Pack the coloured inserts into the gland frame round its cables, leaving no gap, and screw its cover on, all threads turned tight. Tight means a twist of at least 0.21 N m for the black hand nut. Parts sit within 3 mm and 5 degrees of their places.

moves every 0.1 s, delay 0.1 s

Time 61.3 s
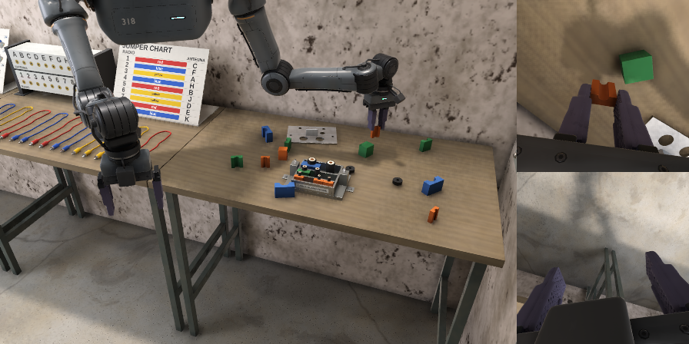C533 R428645436500600500402500481094e388619512 L593673580500600500404501473028e510631593

L460494463499512500500
L456498459499512501500
L455500458500512501500
L454501458500512500500
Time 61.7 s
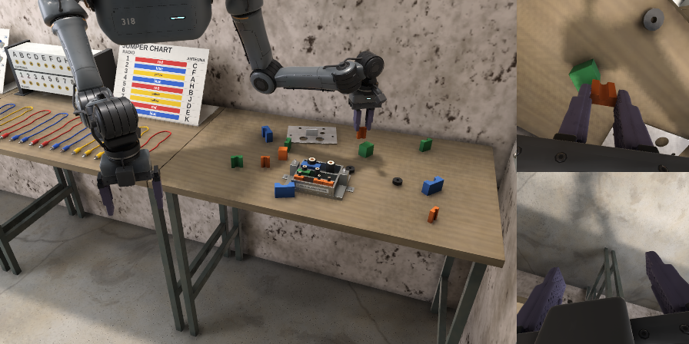C533 R428645436500600500402500481094e388619512 L576669566501600500400501491028e500633600

L454500458499512500500
L455500458499513501500
L455500457500513501500
L455501457500512500500
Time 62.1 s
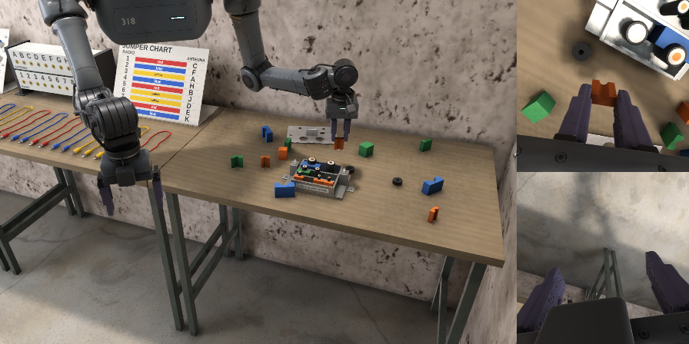C533 R428645436500600500402500481094e388619512 L555669549500600500401500510028e493633605

L455501457499512500500
L456500458499512500500
L462501464500511500500
L471503472500508501500
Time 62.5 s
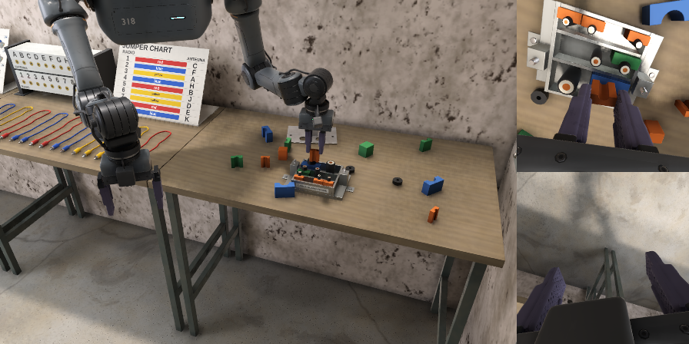C533 R428645436500600500402500481094e388619512 L534669531501600500404501529028e494632606

L484503483499504501500
L495501494499502500500
hold
hold
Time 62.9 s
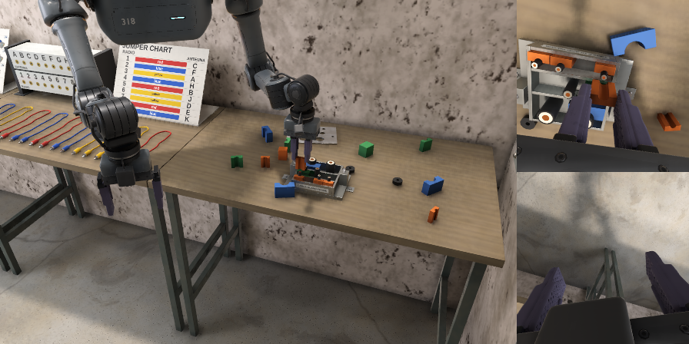C533 R428645436500600500402500481094e388619512 L525670524500600500407500536028e495633604

L500501499
L500502499
L500504500
L500506501
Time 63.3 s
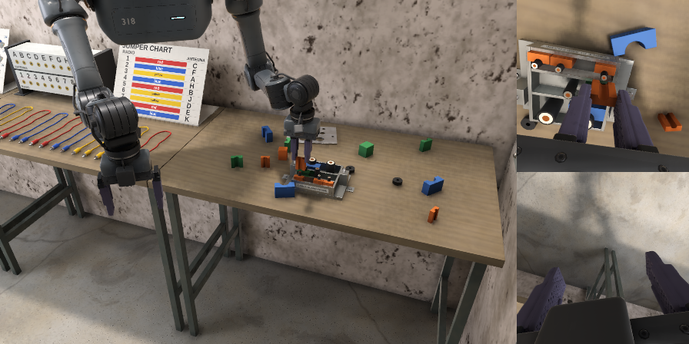C533 R428645436500600500402500481094e388619512 L525670524500600500407500536028e495633604

L500506501
L501505500
L501505499
L500505499
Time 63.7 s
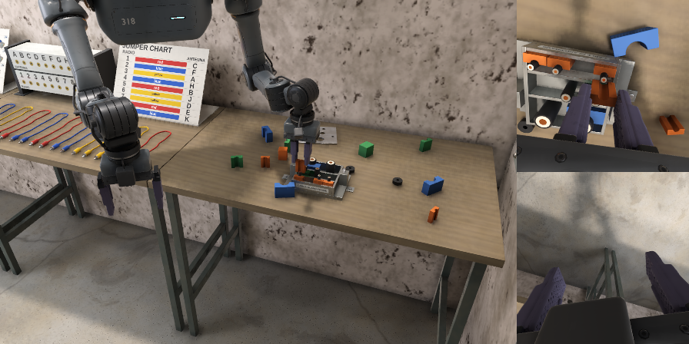C533 R428645436500600500402500481094e388619512 L525673524500600500407500536028e494633604

L500505500
L499505499
L499504497
L499504497
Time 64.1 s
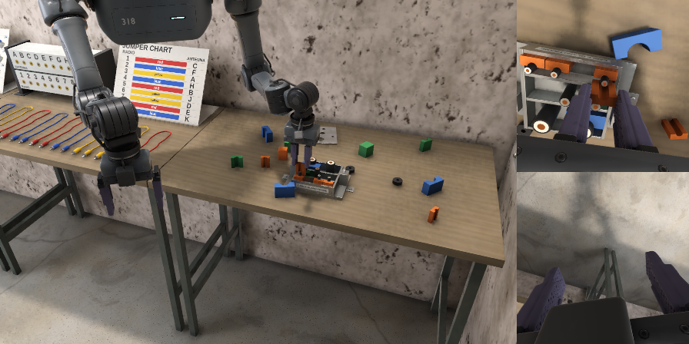C533 R428645436500600500402500481094e388619512 L525675524500600500407500536028e492633603

L500505499
L500505499
L500505500
L500506500
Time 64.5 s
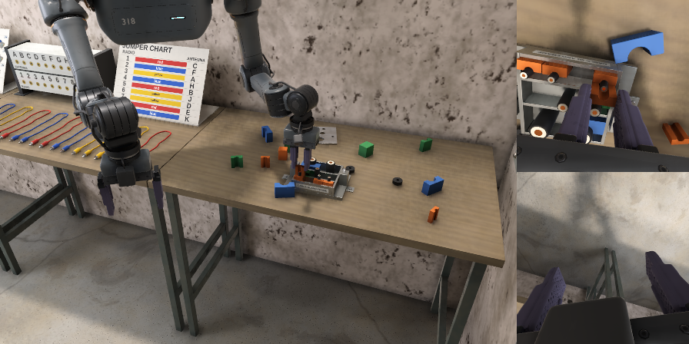C533 R428645436500600500402500481094e388619512 L525677523500600500407500536028e491633602

L500506500
L500505500
L500505501
L500506501
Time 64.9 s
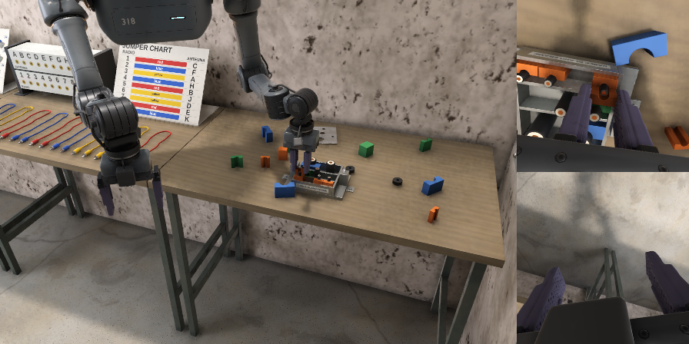C533 R428645436500600500402500481094e388619512 L525680523500600500407500536028e489634602

L500506501
L500505500
L499503501
hold
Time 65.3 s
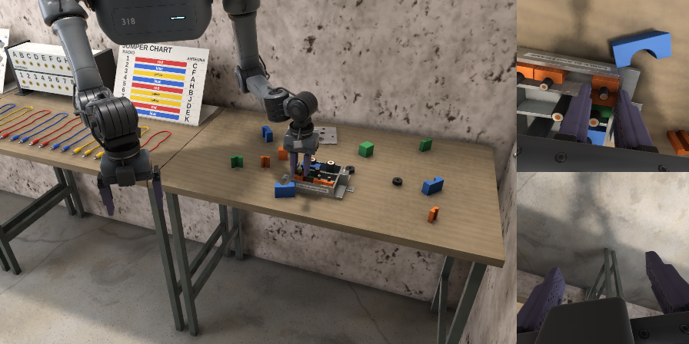C533 R428645436500600500402500481094e388619512 L525682524500600500407500536028e487634602

hold
L500500500501500501510
L500500500501500501504
L500500501500500500500
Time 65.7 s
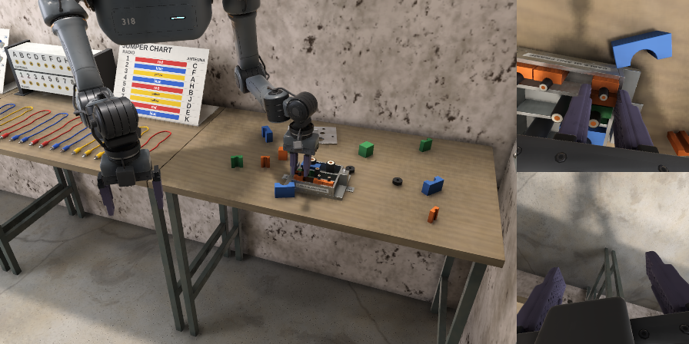C533 R428645436500600500402500481094e388619512 L525682524500600500407500536028e487634602

L500493501
L500487500
L500490499
L500496500
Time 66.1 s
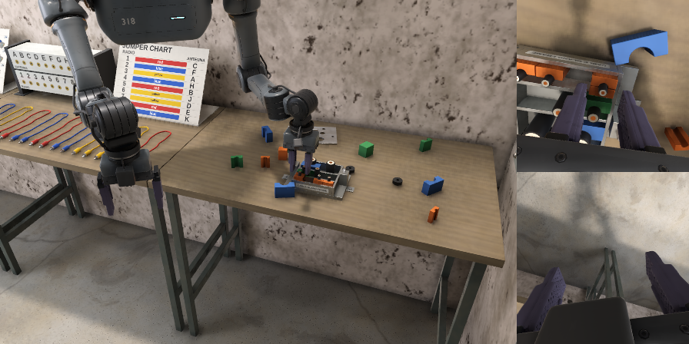C533 R428645436500600500402500481094e388619512 L525679524500600500407500536032e489634602

hold
hold
hold
hold
B498501496
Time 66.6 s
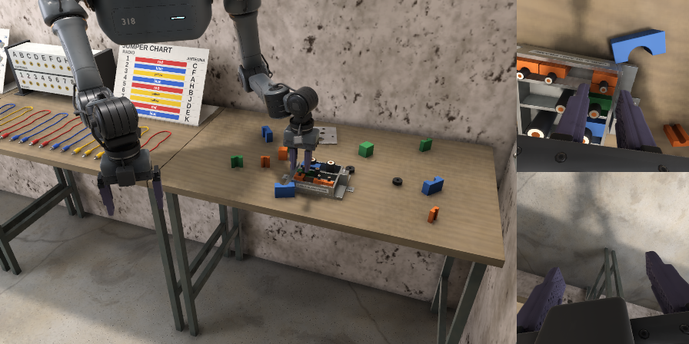C533 R428645436500600500402500481094e388619512 L525678524500600500407500536032e490634603

B493503483
B486507466
B480510451
B477512443
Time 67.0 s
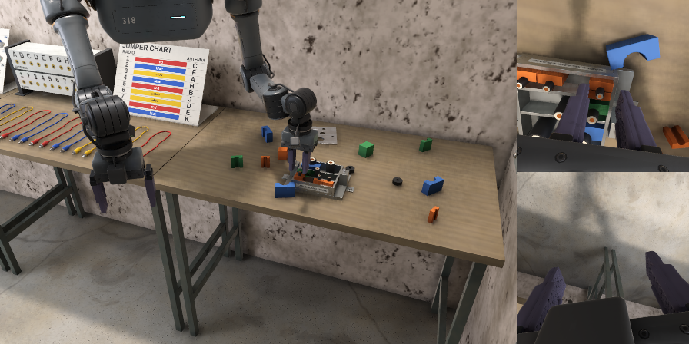C533 R421645439500600500401500486094e385619517 L523678521500600500409500541032e492634602

B478512444
B481510452
B489506467
B497502485
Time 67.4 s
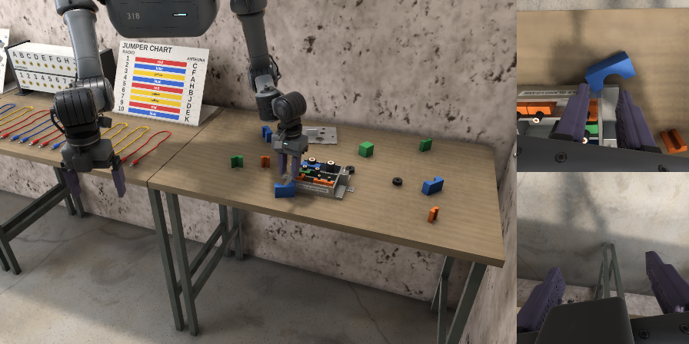C533 R402646451500600500400500502094e379619534 L515678516500600500417500556032e499634600

hold
hold
hold
hold
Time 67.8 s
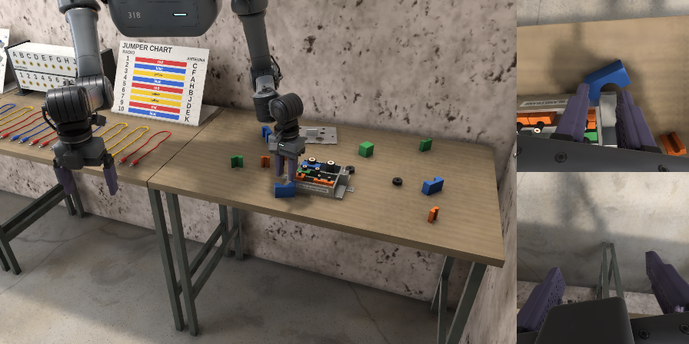C533 R398645452500600500400500505094e378619536 L514678514500600500418500558032e499634599

hold
L517498501500495500540
L535497503500490500540
L549497503500486500540
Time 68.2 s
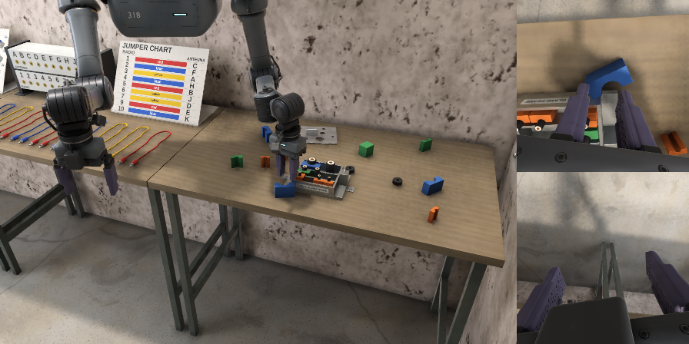C533 R398645453500600500400500505094e378619536 L517678514500600500417500555032e499634598

L556499504500484500540
L560500504500483500540
L561500504500482499533
L561499504500483499500
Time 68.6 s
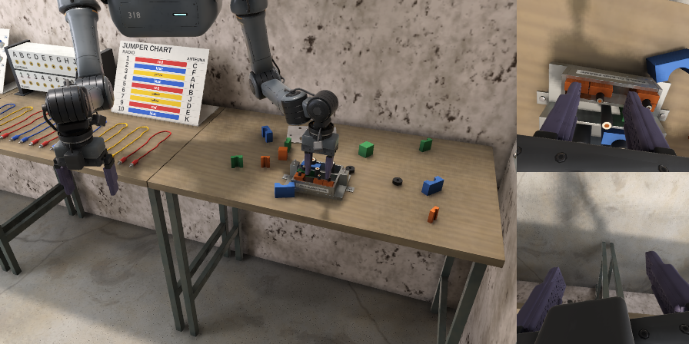C533 R398645453500600500400500505094e378619536 L541678515499600500406499534056e500635590

L561499504500483499500
L561499504500482499500
L561499504501482499500
L561500504501483499500
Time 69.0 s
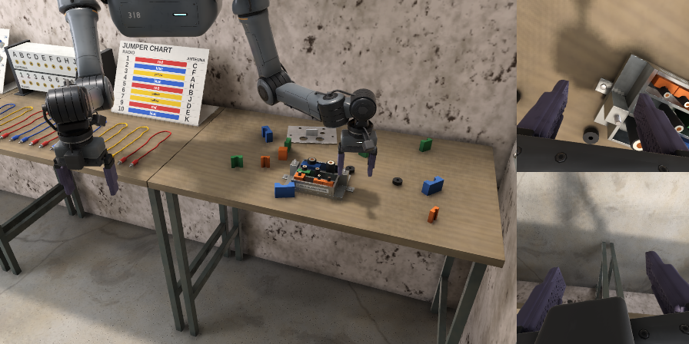C533 R398645453500600500400500505094e378619536 L567677515500600500400500508075e509634576

L561499504500483499500
L561499504500483499500
L561499504500482499500
L561499505500482499500
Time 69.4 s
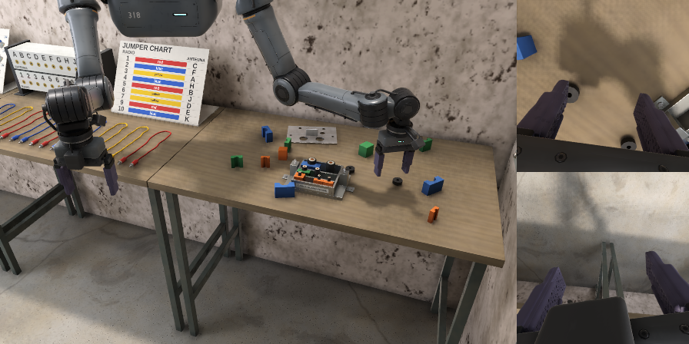C533 R398645453500600500400500505094e378619536 L594678515499600500402499481075e522627561

L560499505500483499500
L550499503500486499500
L537499502501490499500
L520500502501495499500
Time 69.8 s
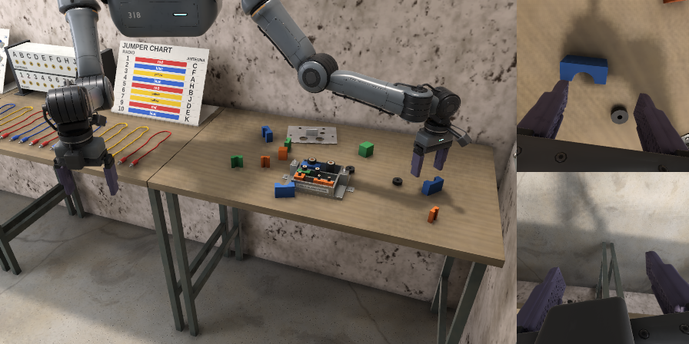C533 R399645452500600500400500505094e378619536 L619677516499600499410499457075e540610546

L507499501
L500500500500500499500
hold
L501502500
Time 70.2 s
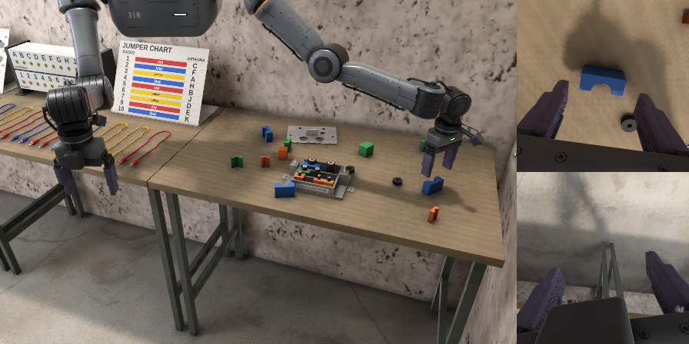C533 R398645453500600500400500505094e378619536 L624677516499600500412500453075e544604545

L501512501
L500521500
L499522499
L500516499
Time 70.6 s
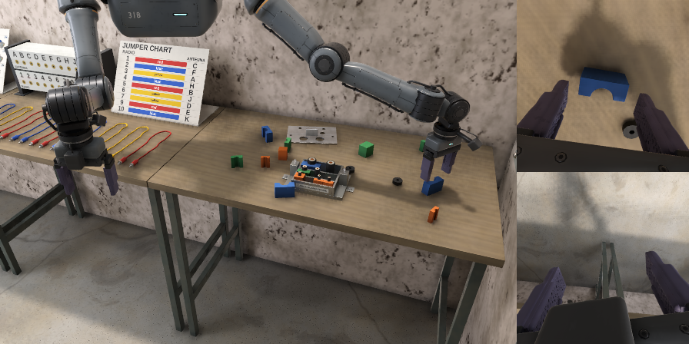C533 R398645453500600500400500505094e378619536 L624683516500600500412500453075e545602544

L500508500
L500503500
hold
hold
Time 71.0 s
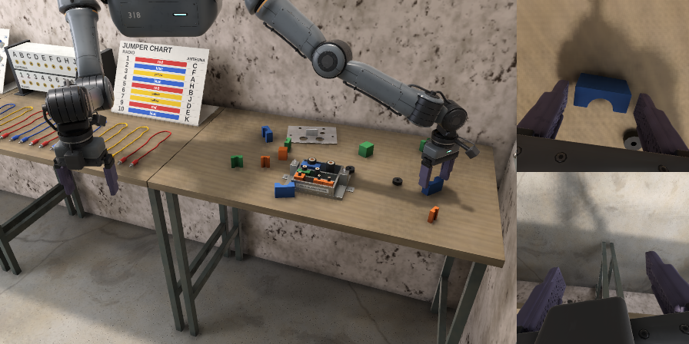C533 R398645453500600500400500505094e378619536 L624687516500600500412500453075e547600544

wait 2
L500500500500500500460
L500500500500500500460
L500500500500500500460
hold
L500500500500500500460
